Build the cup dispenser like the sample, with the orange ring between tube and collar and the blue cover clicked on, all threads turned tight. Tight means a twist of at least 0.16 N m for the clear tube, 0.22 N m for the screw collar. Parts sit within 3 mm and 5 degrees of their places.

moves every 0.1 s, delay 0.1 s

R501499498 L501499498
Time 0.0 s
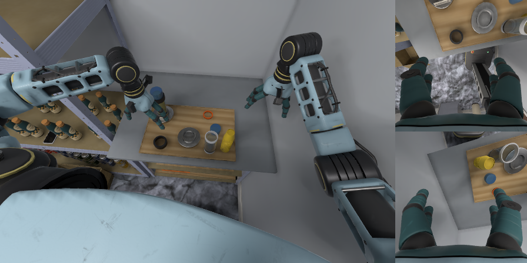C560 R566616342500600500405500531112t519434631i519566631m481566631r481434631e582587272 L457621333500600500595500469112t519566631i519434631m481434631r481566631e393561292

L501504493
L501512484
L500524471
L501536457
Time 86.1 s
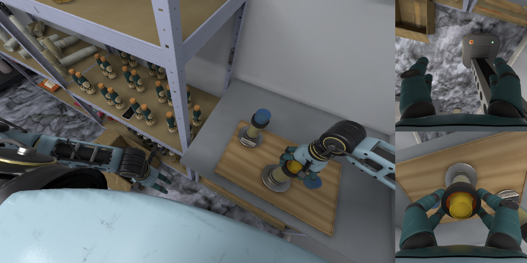C560 R589641294500600500426500568053t519466631i519535631m481535631r481465631e626568229 L458663285500600500595500469112t519566631i519434631m481434631r481566631e390572284

hold
R499499499500499500500t499515497i500476495m500476495r500524495
R499499499500498500500t500505499i500492499m500492499r500508499
Rt500499500i500501500m500501500r500499500
R499499499500494500500t500497500i500503500m500503500r500497500
R499499499500476500500t500495500i500505500m500505500r500495500
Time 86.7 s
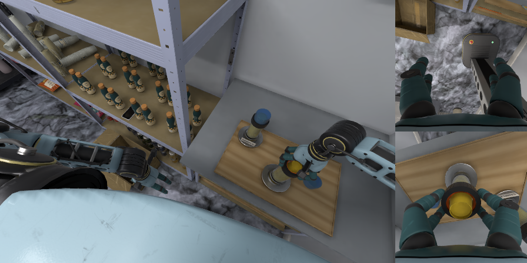C560 R589641294500600500425500566058t519463631i519537631m481537631r481462631e626568229 L458663285500600500595500469112t519566631i519434631m481434631r481566631e390572283

R499500499500455500500t500491500i500509500m500509500r500492500
R500500499500437500500i500507500r500492500
R500500499500429500500t500496501i500504500m500505500r500496500
R500500499500425500500m500501500
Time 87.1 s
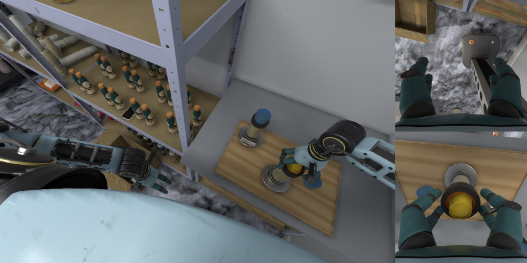C560 R589641294500600500403500524072t519455631i519544631m481544631r481456631e627568229 L458663285500600500595500469112t519566631i519434631m481434631r481566631e390572284

R500499499500424500500r500501500e501495502
R500499499500423500500
R500499499500423500500
R500500499500423500500
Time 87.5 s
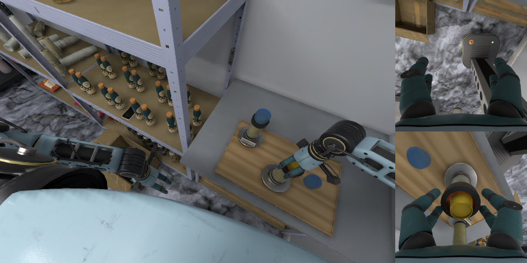C560 R589641294500600500418500443072t519456632i519544631m481544631r481455631e627566230 L458663285500600500595500469112t519566631i519434631m481434631r481566631e390572284

R500500499500427500500
R500499499500447500500
R500499499500470500500
hold
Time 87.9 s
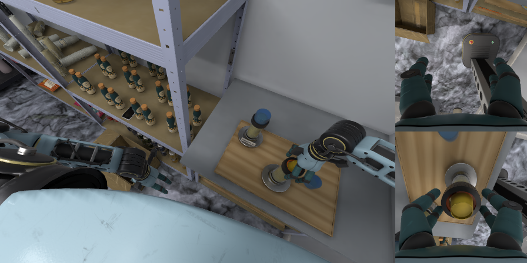C560 R589641294500600500480500402072t519456632i519544631m481544631r481456631e627566230 L458663285500600500595500469112t519566631i519434631m481434631r481566631e390572284

hold
hold
hold
R499500499500503500500t499511500i500489500m500489500r500511500
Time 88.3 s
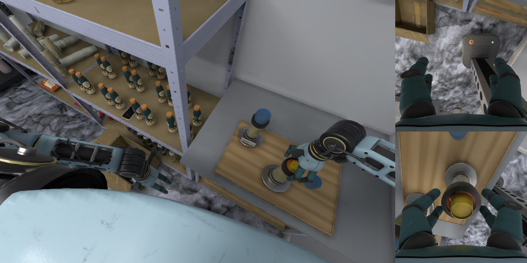C560 R589641294500600500483500401072t519456632i519544631m481544631r481456631e627566230 L458663285500600500595500469112t519566631i519434631m481434631r481566631e390572284

R499500499500509500500
R499500499500525500500t500510500i500488500m500489500r500511500e500498502
R500500499501542500500t500501499i500497499m500497499r500503499
R500500499501555500500t500509498i500485498m500486498r500514498
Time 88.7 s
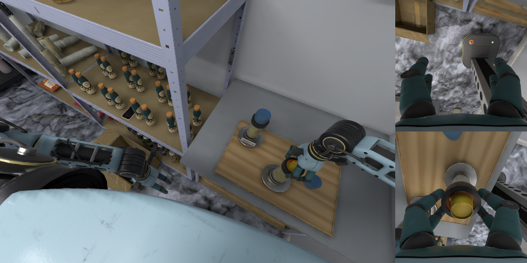C560 R589641294500600500462500408058t519463632i519537631m481537631r481463631e627566230 L458663285500600500595500469112t519566631i519434631m481434631r481566631e390572283

R500500499500561500500t500517496i500472493m500473493r500527493
R500499499500563500500t500521495i500467491m500468491r500532491
R500499499500563500500
R500499499500561500500
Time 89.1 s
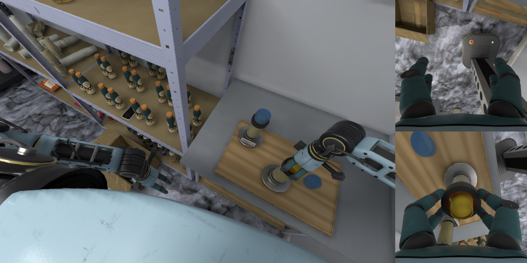C560 R589641294500600500412500453054t519465630i519535631m481535631r481465631e627567229 L458663285500600500595500469112t519566631i519434631m481434631r481566631e390572283

R500499499500557500500
R499499499500550500500
R499499499500543500500e500500501
R499499499500536500500
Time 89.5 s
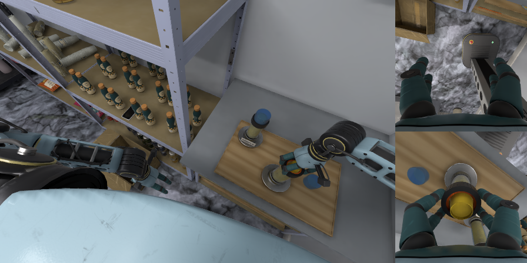C560 R589641294500600500400500510054t519465630i519535631m481535631r481465631e626568229 L458663285500600500595500469112t519566631i519434631m481434631r481566631e390572283

R499499499500530500500
R499499499500523500500
R499499499500518500500
hold
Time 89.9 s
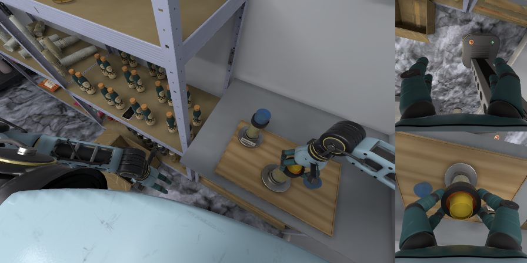C560 R589641294500600500408500539054t519465630i519535631m481535631r481465631e626568229 L458663285500600500595500469112t519566631i519434631m481434631r481566631e390572283

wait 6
R499498499
hold
hold
R499498499500503499500t500510499i500483497m500484497r500516497
Rt499500500i500499500m500500499r500499500
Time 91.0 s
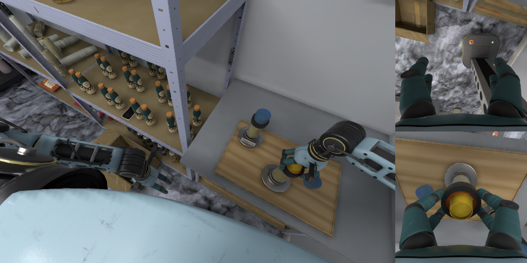C560 R589641294500600500409500541054t519465630i519535631m481535631r481465631e626568229 L458663285500600500595500469112t519566631i519434631m481434631r481566631e390572283

R499498499500504500500t500498500i500502500m500502500r500498500
R499497499500504500500t500496500i500504500m500504500r500496500
R500487499500502500500t500494500i500507500m500507500r500493500
R502474498500499500500t500493500i500507500m500507500r500493500
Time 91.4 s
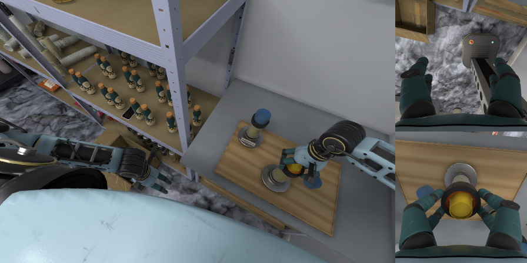C560 R589641294500600500410500544061t519461631i519538631m481538631r481462631e626568229 L458663285500600500595500469112t519566631i519434631m481434631r481566631e390572283

R512459497t500496500i500505500m500505500r500495500
R524452495i500502500m500502500r500498500
R544463492
R560483490
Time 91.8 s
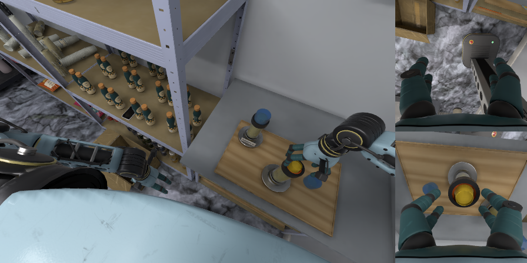C560 R596627293500600500409500542071t519456631i519544631m481543631r481456631e629562224 L458663285500600500595500469112t519566631i519434631m481434631r481566631e391572283

R569508489
R570529489
R562546490500500499500
R552556491
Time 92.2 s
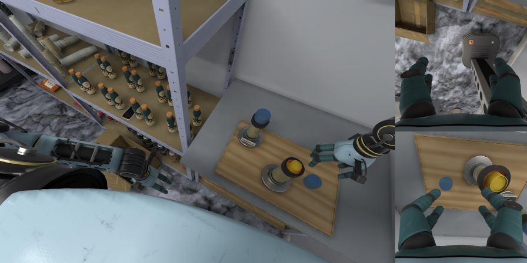C560 R617633290499600500410499543071t519456631i519544631m481543631r481456631e629560217 L458663286500600500595500469112t519566631i519434631m481434631r481566631e390572284

R535558493
R520554495
R508549496e497515512
R502545498e497513514
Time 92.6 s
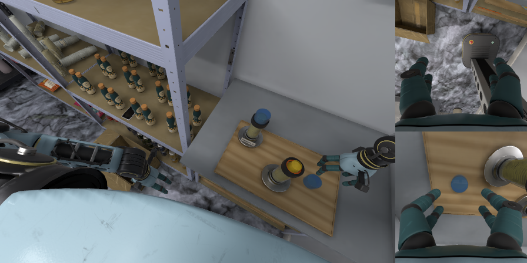C560 R626649289499600500409500542071t519456631i519544631m481543631r481456631e628564219 L458663285500600500595500469112t519566631i519434631m481434631r481566631e390572284

R499540499e496514512
R499534499e496513511
R498523499
hold
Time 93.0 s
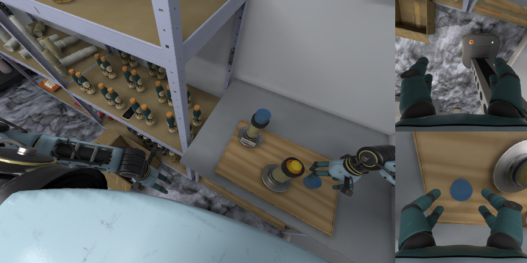C560 R627662288500600500409500542071t519456631i519544631m481543631r481456631e627569222 L458663285500600500595500469112t519566631i519434631m481434631r481566631e390572284

R499504499
hold
hold
hold
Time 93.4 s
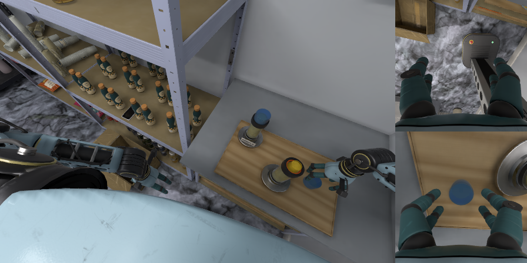C560 R627664288500600500409500542071t519456631i519544631m481543631r481456631e627569223 L458663285500600500595500469112t519566631i519434631m481434631r481566631e390572284

R500510500
R500521501
R500529500
R499530500
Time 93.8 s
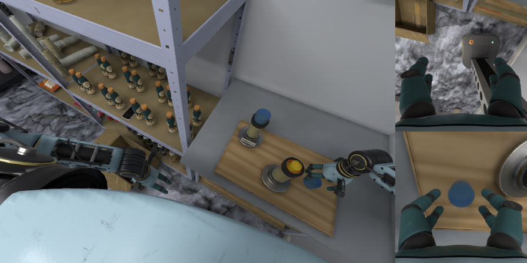C560 R627669289500600500410500543071t519456631i519544631m481543631r481456631e626572225 L458663285500600500595500469112t519566631i519434631m481434631r481566631e390572284

R499521499
hold
hold
hold
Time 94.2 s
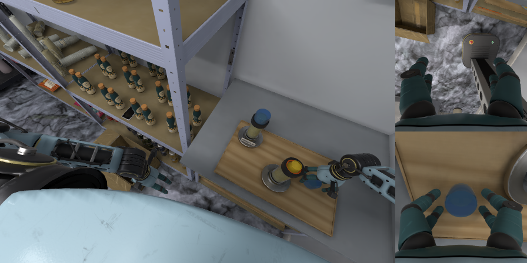C560 R627675288500600500409500542071t519456631i519544631m481543631r481456631e625574227 L458663285500600500595500469112t519566631i519434631m481434631r481566631e390572284

hold
hold
R500500500t500513500i500488500m500488500r500512500
hold
Rt500512500i500488500m500488500r500512500
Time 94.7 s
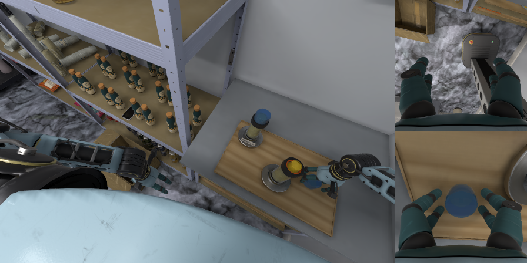C560 R627675289500600500409500542052t519467631i519535631m481534631r481465631e625575227 L458663285500600500595500469112t519566631i519434631m481434631r481566631e390572284

Ri500489500m500490500r500511500
R499499499t500505500i500495500m500495500r500505500
Rt500501500i500499500m500499500r500501500
Rt500512498i500483496m500483496r500517496
Rt500523493i500466487m500466487r500534487
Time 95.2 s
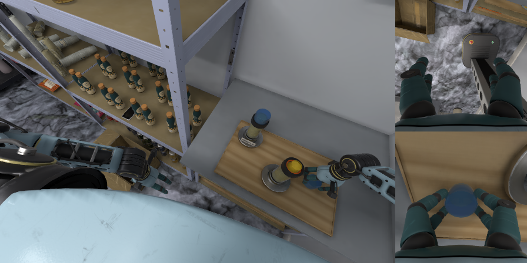C560 R627675289500600500409500542043t519471631i519530631m481531631r481470631e625575227 L458663285500600500595500469112t519566631i519434631m481434631r481566631e390572284

Rt500530488i500456478m500455478r500544478
Rr500543479
R499493499m500457479
R500482499t499527490
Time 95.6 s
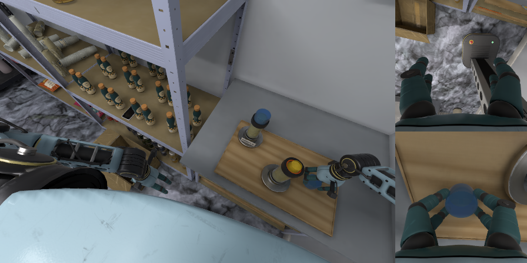C560 R627675289500600500409500542040t520473630i519529631m481529631r481472631e625574227 L458663285500600500595500469112t519566631i519434631m481434631r481566631e390572284

R498464499
R495446500
R488432501
R480425502500499500500
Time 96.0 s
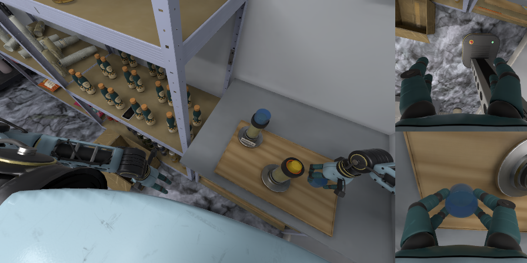C560 R625660289500600500410500543040t520473630i519529631m481529631r481472631e627568222 L458663285500600500595500469112t519566631i519434631m481434631r481566631e390572284

R470424503
R461427504
R453431505
R447435506
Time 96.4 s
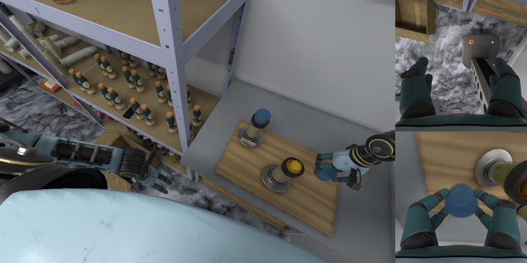C560 R615636291501600501409500542040t520473630i519529631m481529631r481472631e629561218 L458663285500600500595500469112t519566631i519434631m481434631r481566631e390572284

R442442506
R440450507500499501500e500497522
R445466506e498500527
R457485505
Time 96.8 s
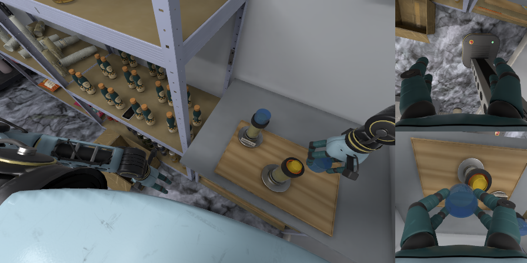C560 R597620293501600501409500541040t520473630i519529631m481529631r481472631e629560223 L458663285500600500595500469112t519566631i519434631m481434631r481566631e390572284

R471506502
R485522500
R494530499
R498533499
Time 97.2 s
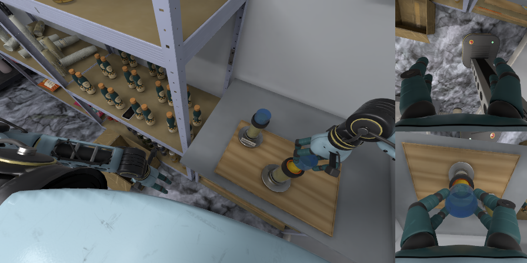C560 R590624294500600500409500541040t520473630i519529631m481529631r481472631e628562227 L458663285500600500595500469112t519566631i519434631m481434631r481566631e390572283

R499527499
hold
hold
hold
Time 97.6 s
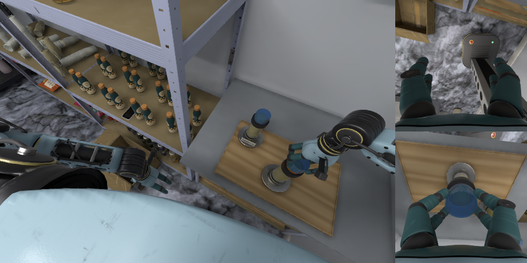C560 R589631294500600500409500541040t520473630i519529631m481529631r481472631e627565228 L458663285500600500595500469112t519566631i519434631m481434631r481566631e390572284

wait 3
R500500499
hold
hold
R501501499
R501502498499500500500
R501504498t498526490i501457478m501457479r501541479
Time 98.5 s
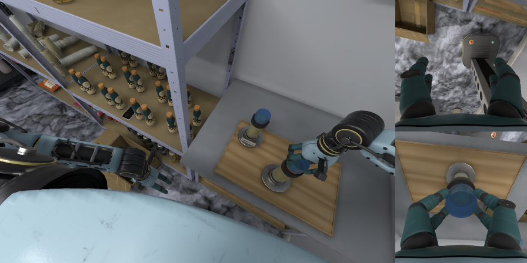C560 R589631294500600501409500541040t520473630i519529631m481529631r481472631e627565228 L458663285500600500595500469112t519566631i519434631m481434631r481566631e390572284

R500506499i501457478m501457479r501541479
R499508499i501457478m501457479r501541480
R499508499i501457478m501457479r501541480
R500509499i501457478m501457479r501541480
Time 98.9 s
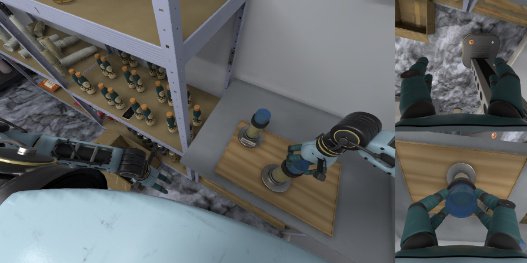C560 R590633294500600500409500541040t519472630i519529631m481529631r481472630e627565228 L458663285500600500595500469112t519566631i519434631m481434631r481566631e390572284

R500511499i501457479m501457479r501541480
R500513499i501457479m501457479r501541480
R501514499
R501514499
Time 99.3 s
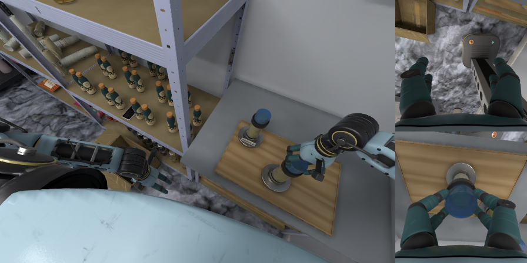C560 R590634294500600501409500541040t519472630i519529631m481529630r481472630e628566229 L458663286500600500595500469112t519566631i519434631m481434631r481566631e391573285

hold
R501509499499500500500
R501505499
R501502499
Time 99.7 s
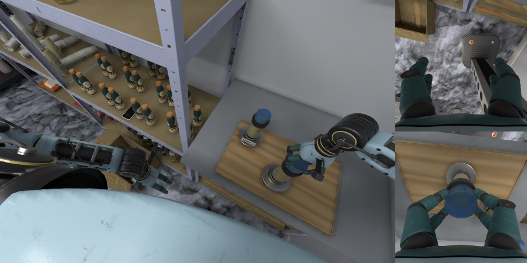C560 R590634294500600500409500541040t519472630i519528631m481529630r481471631e628566229 L459663286500600500595500469112t519566631i519434631m481434631r481566631e391573284

R501499499
R501498499
hold
hold
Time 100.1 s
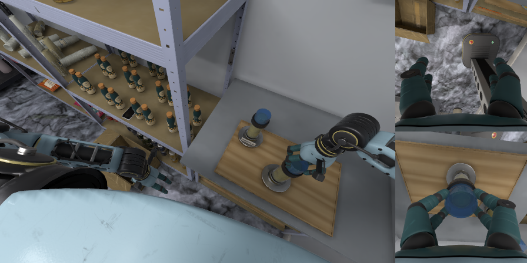C560 R590633293500600500409500541040t519472630i519529631m481529630r481472631e627566228 L458663286500600500595500469112t519566631i519434631m481434631r481566631e391572284

hold
R500499499500501500500t500514496i500477493m500477493r500523493
Rt500499500i500500499m500499500r500501500
R500499499500502500500t500498500i500502500m500502500r500498500
R500497499500502499500t500496500i500504500m500504500r500496500
R500488499500501499500t500490500i500510500m500509500r500489500
